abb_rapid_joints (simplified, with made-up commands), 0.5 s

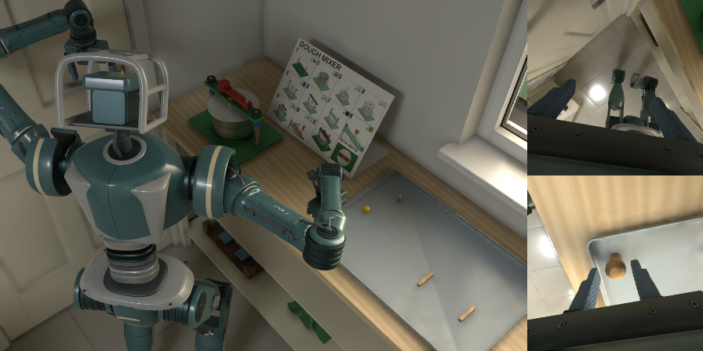R joints 84 125 -101 130 -98 76 -45, 182 -485 874, 0 0 -100, 78 -62 0, 46. L joints 151 47 -119 108 132 -97 53, 357 218 1177, 0 0 -100, 0 -100 0, 110. Torso joints 368. Base. Camera -893 -510 2203, 68 13 -73, 18 -98 -1
T_ROB_R: MoveAbsJ [84.4,124.5,-100.6,129.9,-97.6,76.4,-45.5], v10, fine, tool0;
T_ROB_R: g_MoveTo 45.8;
T_ROB_L: MoveAbsJ [151.0,47.4,-119.1,108.1,132.0,-97.2,52.9], v10, fine, tool0;
T_ROB_L: g_MoveTo 110.0;
Set_torso [368.3];
Set_base [0.0,0.0,0.0];

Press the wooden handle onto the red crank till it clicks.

T_ROB_R: MoveAbsJ [83.7,123.7,-103.0,129.3,-99.3,73.7,-45.0], v30, fine, tool0;
Set_base [0.0,-0.2,0.0];
